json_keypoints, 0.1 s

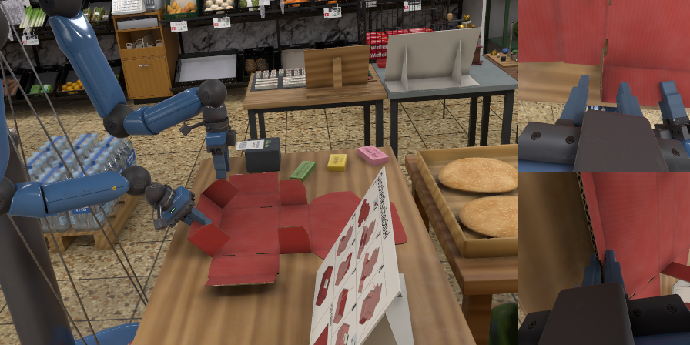R 437 -48 831, 65 21 -73, 74 1 67, 7. L 480 89 924, 0 0 -100, -10 -100 0, 39. Base. Camera 722 -1316 1538, -9 91 -41, 99 6 -10
{"right": {"points": [359.2, -73.8, 918.3, 427.2, -48.2, 821.8, 447.5, -48.0, 840.0]}, "left": {"points": [479.6, 88.9, 1043.9, 476.9, 59.3, 924.0, 482.5, 118.0, 923.9]}, "base": [0.0, 0.0, 0.000]}

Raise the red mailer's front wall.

{"right": {"points": [377.4, -74.3, 931.7, 431.3, -48.7, 827.1, 448.2, -48.5, 837.8]}, "left": {"points": [509.2, 86.4, 1051.7, 493.8, 46.7, 930.4, 527.4, 132.0, 933.0]}}
